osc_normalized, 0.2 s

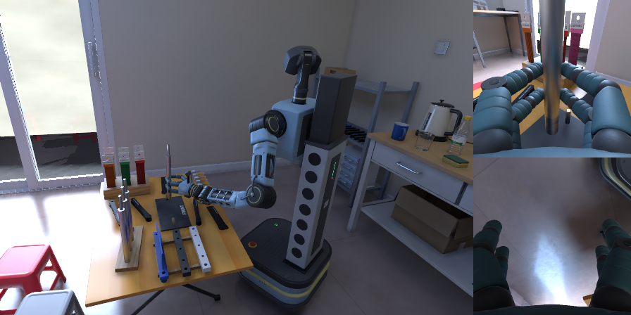R 407 -301 581, -1 0 -100, -53 85 0, 112, tips 19 -66 131, 19 66 131, -19 66 131, -19 -66 131. L 469 404 618, 99 17 1, 17 -99 0, 15, tips 19 15 130, 19 -16 130, -19 -16 130, -19 16 130. Base. Camera -519 1167 1303, 56 -72 -40, -77 -63 6

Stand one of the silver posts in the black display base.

[0.000, 0.000, 0.000, 0.000, 0.000, 0.000, -1.00, 0.000, 0.000, 0.000, 0.000, 0.000, 0.000, 0.000, 0.000, 0.000, 0.000, 0.000, 0.000, 0.024, -0.184, 0.004, -0.001, 0.002, -0.125, 0.99, 0.000, 0.000, 0.000, 0.000, 0.000, 0.000, 0.000, 0.000, 0.000, 0.000, 0.000, 0.000, 0.000, 0.000, 0.000]
